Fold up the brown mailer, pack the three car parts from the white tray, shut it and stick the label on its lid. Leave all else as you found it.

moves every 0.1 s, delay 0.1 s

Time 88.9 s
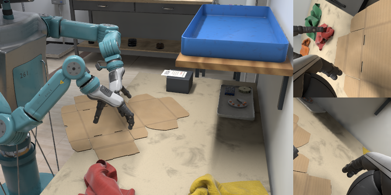C526 R472627472499600507599502483096t515488623i521606624m504606625e394623450 L480633516545589507512486598096t515512623i521395624m504394625e454588603

B495536500
B497523500
hold
hold
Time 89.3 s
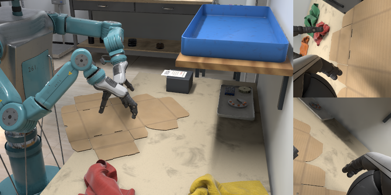C526 R474627487499600506599502483096t515488623i521606624m504606625e396623467 L482633531545589507512486598096t515512623i521395624m504394625e456589620

hold
hold
hold
hold
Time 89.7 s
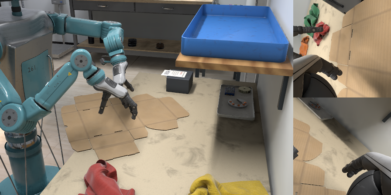C526 R474627485499600507599502483096t515488623i521606624m504606625e396623466 L481633530545589507512486598096t515512623i521395624m504394625e456589620

hold
hold
hold
hold
hold
